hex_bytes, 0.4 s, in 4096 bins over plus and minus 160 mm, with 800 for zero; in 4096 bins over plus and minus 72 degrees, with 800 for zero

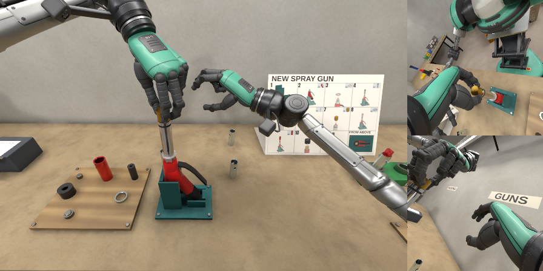R -3 197 446, -76 49 42, -43 -87 25, 45, tips 15 17 124, 23 77 125, 6 77 125, -10 40 66, -22 39 59. L -81 170 309, 1 100 2, -71 0 70, 17, tips 15 -31 124, 24 -63 125, 6 -63 125, -10 -43 56, -22 -41 51. Base. Head 0 22. Camera 1209, 0 59 81, 100 0 0

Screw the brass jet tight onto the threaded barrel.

8008008008008008008678008008008008008008008008008008008008008008007FC7FD7F88098048CAFA0800800800800800800800800800800800800800800800800800800800800
